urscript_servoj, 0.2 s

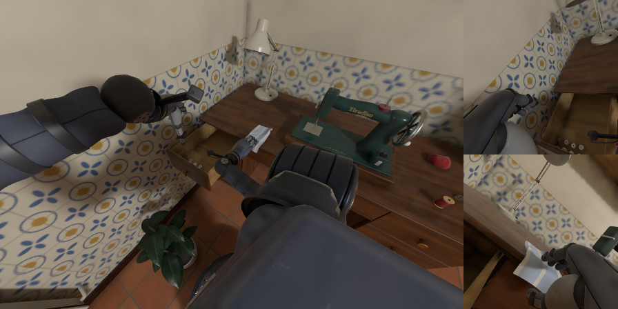R joints -10 14 11 102 -61 -85 83, 351 -558 744, -3 -64 -77, 0 -77 64, 54, tips 20 38 124, 21 106 124, 4 107 125, -12 107 122, -28 104 102. L joints 101 -9 -87 89 62 -59 65, 431 -283 1048, 5 -22 -97, -68 70 -20, 96, tips 15 12 123, 21 -106 124, 4 -106 125, -13 -107 122, -28 -104 102. Torso joints 642. Camera 95 -63 1350, 37 -53 -76, -82 -58 0
servoj([-0.1725, 0.2421, 0.1854, 1.7741, -1.0670, -1.4878, 1.4510]) # right
rq_move(112) # right
set_thumb([0.020, 0.038, 0.124]) # right
set_index([0.021, 0.106, 0.124]) # right
set_middle([0.004, 0.107, 0.125]) # right
set_ring([-0.012, 0.107, 0.122]) # right
set_little([-0.028, 0.104, 0.102]) # right
servoj([1.7572, -0.1578, -1.5165, 1.5548, 1.0780, -1.0361, 1.1299]) # left
rq_move(0) # left
set_thumb([0.015, 0.012, 0.123]) # left
set_index([0.021, -0.106, 0.124]) # left
set_middle([0.004, -0.106, 0.125]) # left
set_ring([-0.013, -0.107, 0.122]) # left
set_little([-0.028, -0.104, 0.102]) # left
set_torso([0.642])

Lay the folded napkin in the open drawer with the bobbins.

servoj([-0.1691, 0.2662, 0.2170, 1.7650, -1.0365, -1.4635, 1.4381]) # right
rq_move(113) # right
set_middle([0.004, 0.106, 0.125]) # right
set_ring([-0.012, 0.106, 0.122]) # right
